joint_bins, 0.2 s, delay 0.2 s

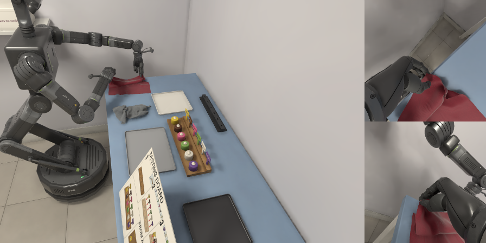R joints 37 13 -56 102 63 -48 -27, 366 161 869, 5 48 -88, 10 87 48, 0, tips 17 43 124, 24 49 125, 6 47 125, -10 43 56, -22 42 51. L joints 72 29 -70 54 73 -87 104, 599 218 836, -10 -64 -76, -12 -75 65, 10, tips 15 -35 124, 24 -60 125, 6 -60 125, -10 -40 66, -21 -39 60. Torso joints 288. Base. Camera 427 -1374 1770, 24 72 -66, 96 -26 7

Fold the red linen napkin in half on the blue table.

128 128 128 128 128 128 128 0 128 128 128 128 128 128 128 128 128 128 128 128 128 128 128 128 128 128 128 128 128 128 0 128 126 128 127 125 128 128 131 128 128 128 128 128 128 128 128 128 128 128
